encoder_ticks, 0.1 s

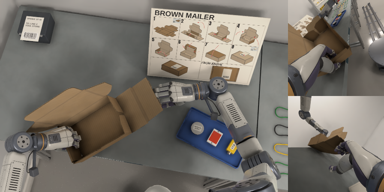R joints 10 27 -12 77 119 -77 -97, 474 -145 99, 12 78 -62, 10 61 79, 57, tips 15 11 125, 21 82 126, 3 83 125, -13 83 122, -28 85 109. L joints 13 42 -27 91 89 -73 -78, 433 208 32, -1 -18 -98, -1 98 -18, 3, tips 18 -38 123, 22 -57 125, 4 -56 123, -12 -53 121, -27 -54 109. Torso joints 840. Camera 129 4 1245, 32 -9 -94, -29 -96 -1
2161,2353,1916,2922,3400,1171,949,57,15,11,125,21,82,126,3,83,125,-13,83,122,-28,85,109,2201,2521,1745,3082,3065,1221,1161,3,18,-38,123,22,-57,125,4,-56,123,-12,-53,121,-27,-54,109,840

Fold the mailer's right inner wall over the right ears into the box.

2195,2331,1890,2867,3389,1142,924,57,14,11,125,21,83,126,3,83,125,-13,83,122,-28,85,109,2241,2518,1684,3108,2955,1207,1267,0,20,-68,108,20,-39,117,4,-50,121,-12,-49,120,-27,-54,108,840
